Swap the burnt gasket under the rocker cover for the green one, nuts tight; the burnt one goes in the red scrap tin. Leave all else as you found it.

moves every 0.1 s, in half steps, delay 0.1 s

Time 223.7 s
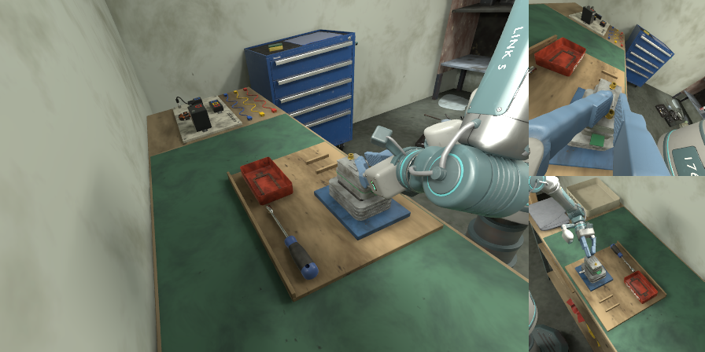C535 R542582368483543589593477528013e595477346

hold
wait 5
R502500501
hold
R502498501
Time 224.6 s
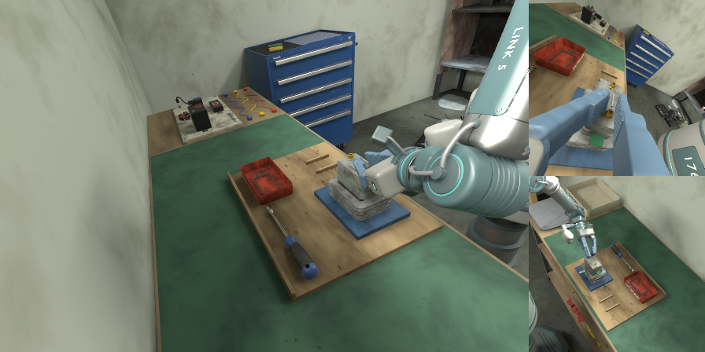C535 R542583368483543589593477528013e595478346

hold
hold
R502486501
R498474499501500502500
R475466480497498505500
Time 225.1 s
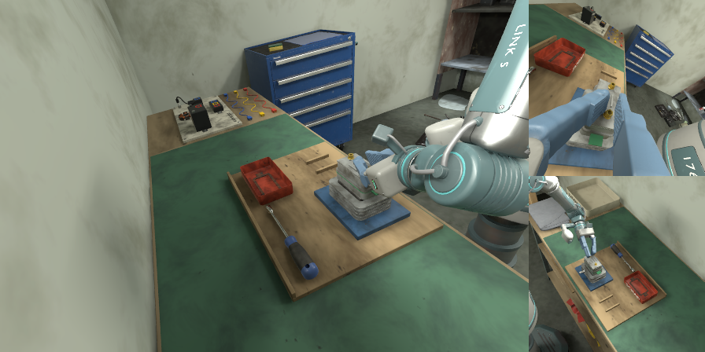C535 R542580368483543589593478528013e596476347

R448470459494496508530
R427480445493496511500
R420492441491496513500
R417500439491494513500
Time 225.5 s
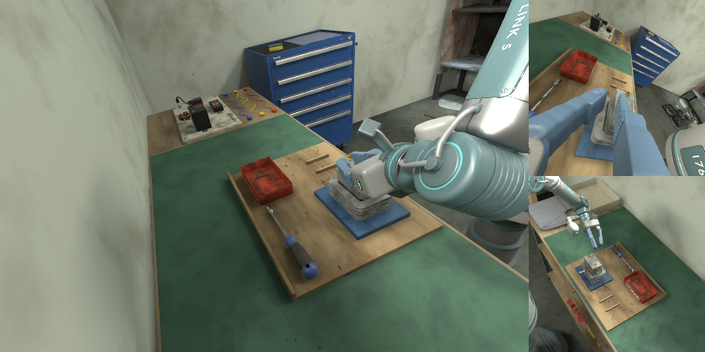C535 R528576356478546586594486531040e594480345

R419508439491494513500
R424526441491494513500
R432546447491494513500
R449570463495494510500
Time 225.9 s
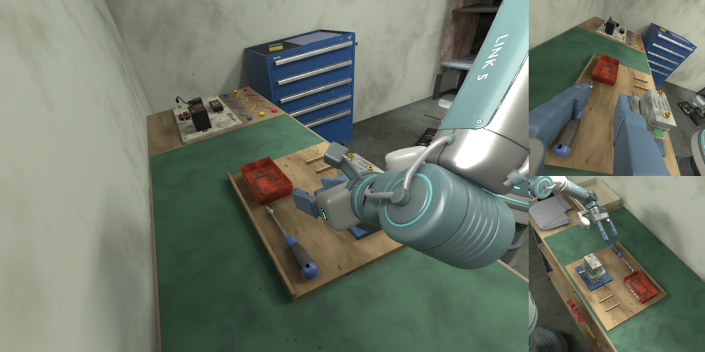C535 R512582343471549582594496535043e588493340

R466586477495496506500
R480584487497496503500
R488566493497496503500
R495536497
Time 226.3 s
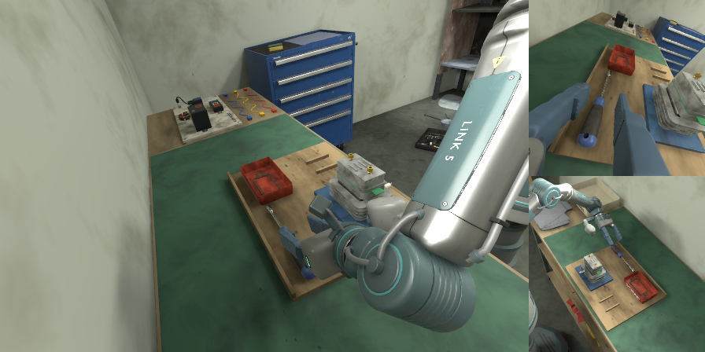C535 R506598339468550581593499537043e584508336

R500512500
hold
hold
R499512496500500500497
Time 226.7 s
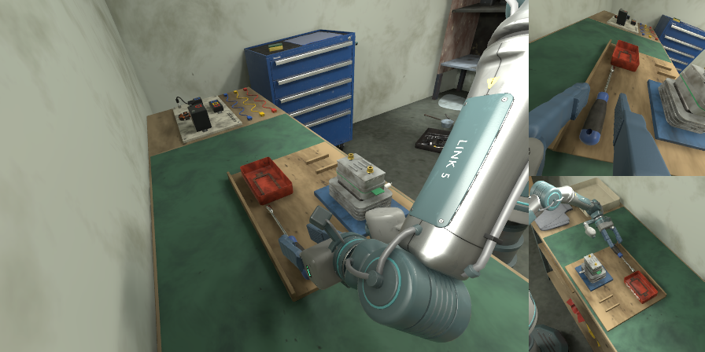C535 R506600338468550580593500537043e584509335

R495528491
R496538493
R498538499
R501532502
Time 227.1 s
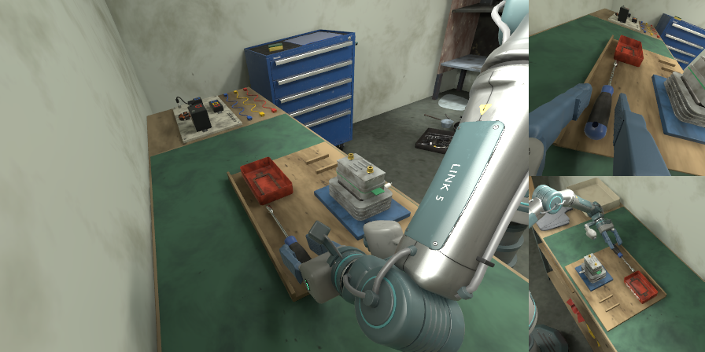C535 R505608337468550581593500537040e582517334

R499522502
R499512502
R498504501
hold
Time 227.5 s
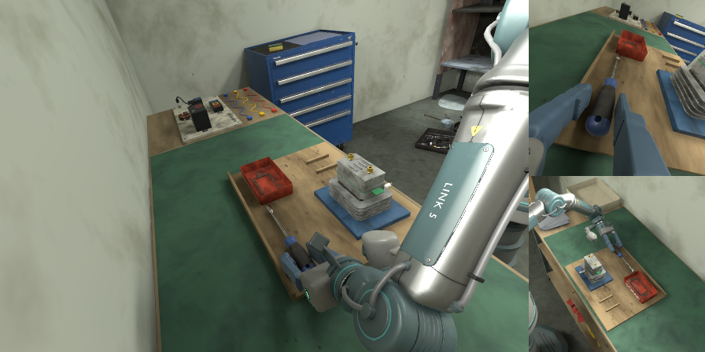C535 R505611337468550581593500537040e582520334

hold
R501498502500500500477
hold
hold
hold
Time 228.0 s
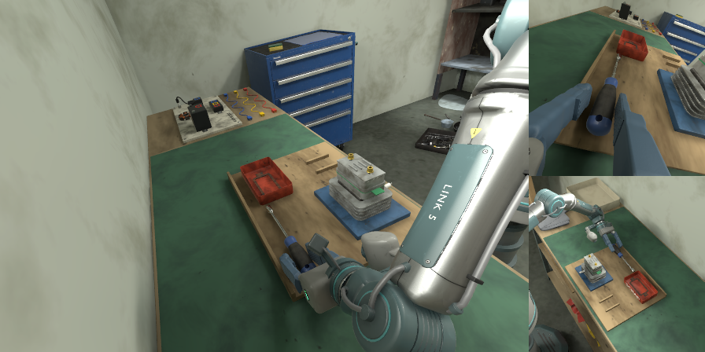C535 R504612336468550581593500537033e582521333

hold
R503498503
hold
hold
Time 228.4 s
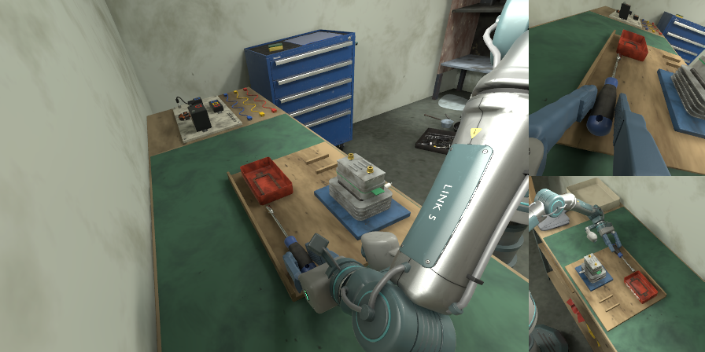C535 R505612336468550580593500537032e582520333

hold
R501470504
R503440503498500501500
R506412505494502500500
R508402506493502498500
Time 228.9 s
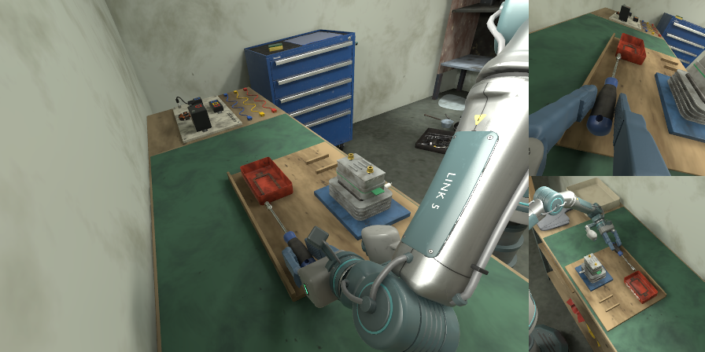C535 R505604337467551580593500538032e583510335

R507394508493500496500
R509392508493500496500
R511392509493502496500
R511392509491502497500
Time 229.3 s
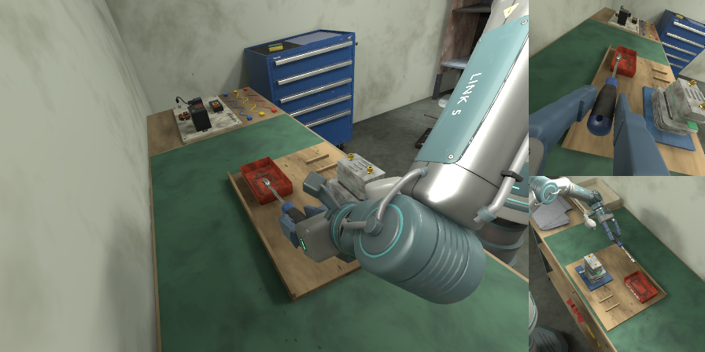C535 R506585338469556577593500538032e587495339

R514394511488500495500
R519396515483500493500
R530406522471500488500
R538418530459500483500
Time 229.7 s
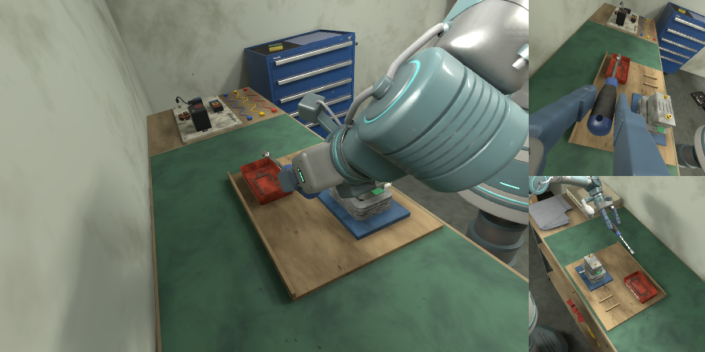C535 R510560340472567569593499538032e596472351

R546436534453500481500
R548454534452502479500
R547468532451500477500
R547476532449500478500
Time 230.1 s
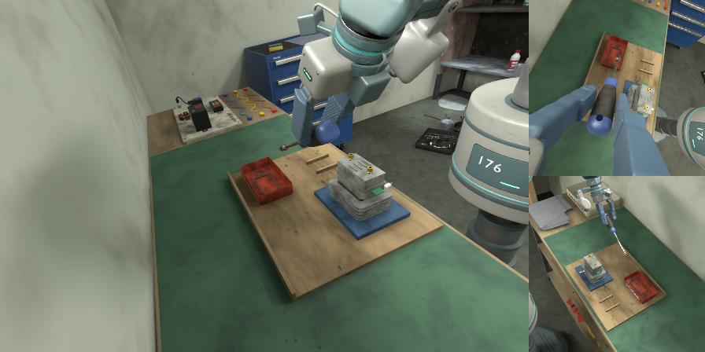C535 R519548347484590542592498538032e606455369

R550476533450500479500
R551476531450500479500
R550476529450500479500
R549476531450498479500
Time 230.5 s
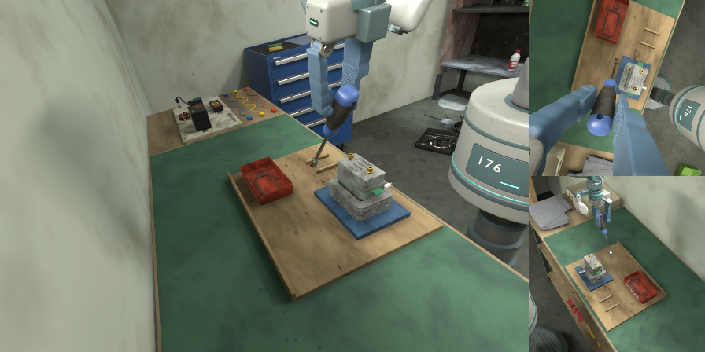C535 R530543354499600506592498540032e614447384

R549474531450498479500
R549472531450498479500
R542474527457500482500
R533480519466500485500
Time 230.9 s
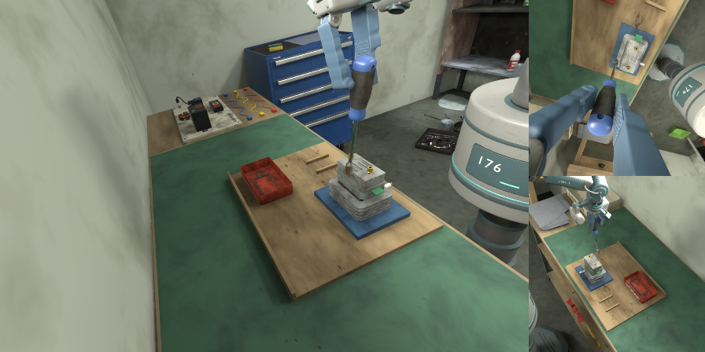C535 R539538361514594470591500542032e618444395

R521490508481498491500
R509496503
hold
hold
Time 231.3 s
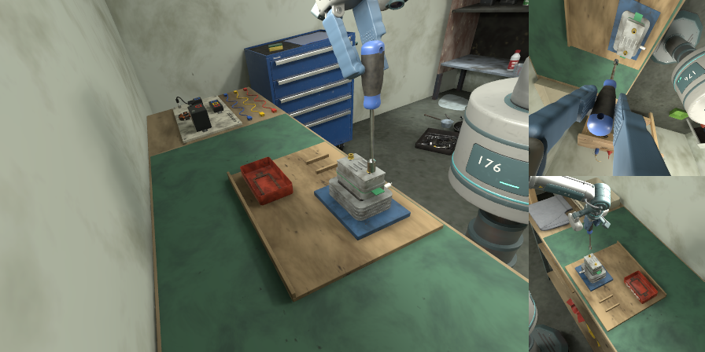C535 R542536363520589459591500542032e618444396

hold
R504496499
R505496496
hold
hold
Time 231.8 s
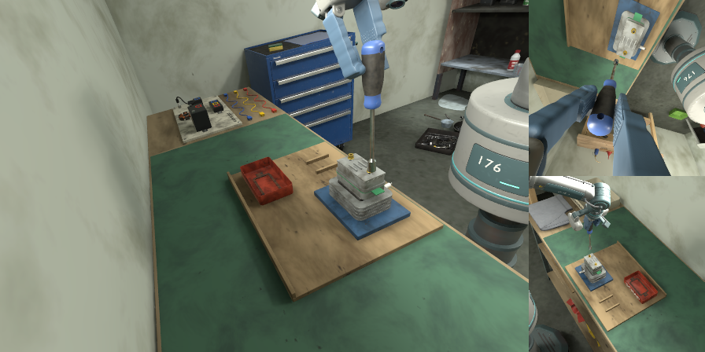C535 R543536362520589459591500542032e618444396

hold
R497500505503506497500
R494504508508510491500
R492506509509512489500
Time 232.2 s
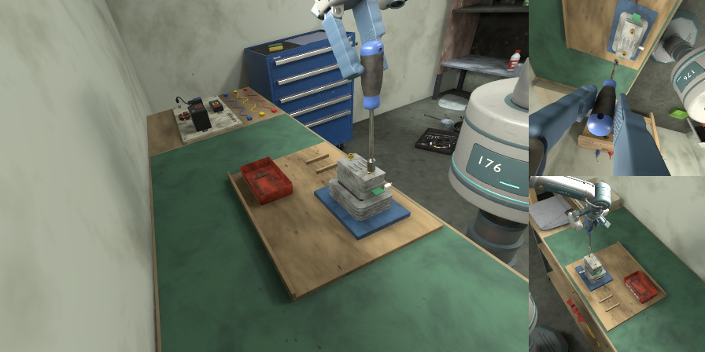C535 R542537363521590461592496539032e616445396

R492506509509512489500
R493504511510512491500
R494504508508510491500
R499504504505506496500
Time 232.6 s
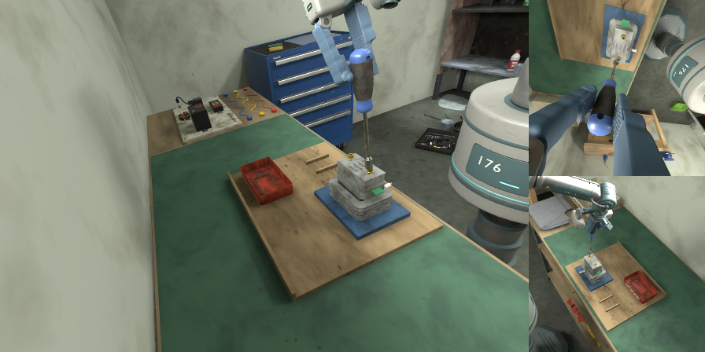C535 R540538365524590465594487531032e613446396

R504506501502502499500
R506504498
R504504499
hold
